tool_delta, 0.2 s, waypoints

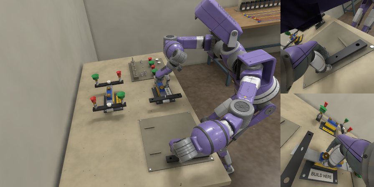R 70 728 1027, 0 100 0, -100 0 7, 22, tips 15 21 124, 15 72 125, 6 43 74, -10 41 66. L 108 802 553, 0 100 0, 14 0 -99, 24, tips 15 -28 124, 25 -67 125, 7 -67 125, -10 -41 58. Base. Camera 825, -6 60 80, 100 9 0

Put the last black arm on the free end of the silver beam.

R490500480500500500501t500499500i500500500m500500500r500500500 L500480479501500500485t504468487i497519493m498516494r500500499 B500500500
